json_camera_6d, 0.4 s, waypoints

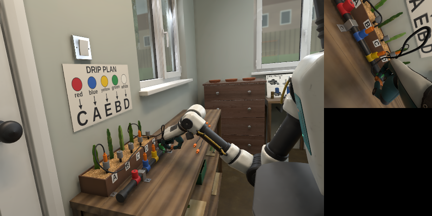R 46 192 905, 7 82 57, -98 -3 17, 2, tips 18 33 107, 18 57 108, 7 45 63, -10 42 56, -22 42 51. Base. Camera 409, -8 -98 -18
{"arm": {"position": [0.046, 0.192, 0.905], "rotation": [-0.159, 0.570, -0.806, -0.985, -0.030, 0.173], "gripper": 0.002, "thumb": [0.018, 0.033, 0.107], "index": [0.018, 0.057, 0.108], "middle": [0.007, 0.045, 0.063], "ring": [-0.010, 0.042, 0.056], "little": [-0.022, 0.042, 0.051]}, "base": [0.000, 0.000, 0.000]}

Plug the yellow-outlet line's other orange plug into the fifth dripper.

{"arm": {"position": [0.031, 0.122, 0.916], "rotation": [-0.415, 0.222, -0.882, -0.902, -0.229, 0.367], "gripper": 0.000, "thumb": [0.020, 0.047, 0.100], "index": [0.021, 0.043, 0.100], "middle": [0.007, 0.045, 0.063], "ring": [-0.010, 0.044, 0.055], "little": [-0.021, 0.041, 0.051]}, "base": [0.000, 0.000, 0.000]}
